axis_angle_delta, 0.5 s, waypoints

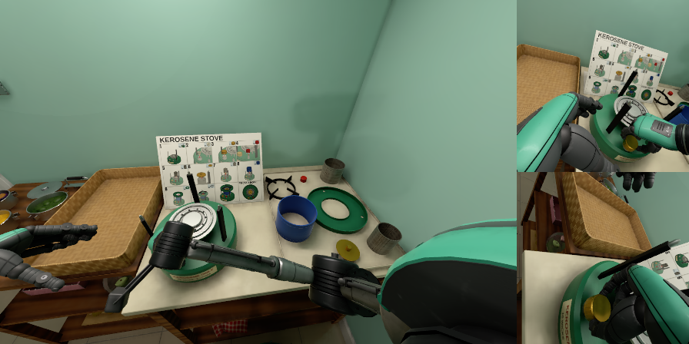R 402 71 106, 8 -13 -99, 85 53 0, 21, tips 14 22 124, 16 72 125, 6 44 66, -10 41 59, -22 40 54. L 400 218 241, -15 -79 -59, -99 11 10, 96, tips 15 12 123, 21 -106 124, 4 -106 125, -13 -107 122, -28 -104 102. Base. Head -23 35. Camera 108 -35 580, 72 -33 -61, -40 -92 2

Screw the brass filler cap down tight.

right position: -0.1 0.3 0.0; rotation: -0.03 -0.01 -1.00 24.5; gripper: 0.6; thumb: 0.3 2.2 -0.6; index: 0.1 -2.2 -0.6; middle: 0.0 0.1 -0.4; ring: 0.0 0.1 -0.2; little: 0.0 0.2 -0.3
left position: 0.0 0.0 0.1; rotation: -0.29 -0.71 0.64 0.5
base: 0.0 0.1 0.0
